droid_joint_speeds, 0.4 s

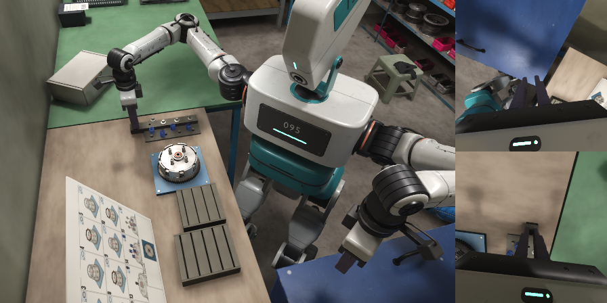R joints 78 119 -73 119 -82 93 -137, 219 -537 35, 0 0 -100, -68 -74 0, 12. L joints 142 48 -116 102 -55 98 -51, 400 249 206, 0 0 -100, 99 -17 0, 20. Torso joints 277. Base. Camera 787 167 855, -58 -33 -74, -53 85 5

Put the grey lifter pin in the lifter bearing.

[-0.10, -0.08, 0.56, -0.08, 0.25, 0.40, 0.09, 1.00, 0.00, 0.00, 0.00, 0.00, 0.00, 0.00, 0.00, 0.84, 0.000, 0.000, 0.000, 0.000]
